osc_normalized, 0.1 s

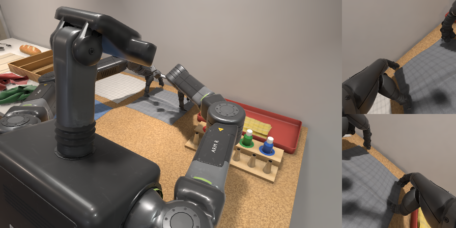R 701 106 829, 10 1 -99, 99 7 10, 61, tips 15 12 124, 23 89 125, 6 89 125, -10 40 66, -22 39 59. L 729 300 830, 11 -1 -99, -99 7 -11, 96, tips 14 13 122, 24 -104 125, 7 -106 126, -10 -40 66, -22 -40 59. Base. Camera -100 -305 1380, 71 43 -56, 54 -84 3

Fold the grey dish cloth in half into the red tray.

[-0.024, -0.007, 0.000, -0.008, 0.027, -0.002, -0.22, -0.001, 0.063, 0.000, -0.001, -0.027, 0.000, 0.000, -0.024, 0.000, 0.000, 0.000, 0.000, 0.000, 0.000, 0.000, -0.035, 0.004, 0.003, 0.011, 0.029, 0.000, -0.96, 0.002, -0.039, 0.007, -0.001, 0.032, 0.010, 0.001, 0.021, 0.004, 0.000, 0.000, 0.000, 0.000, 0.000, 0.000, 0.000, 0.000, 0.000]
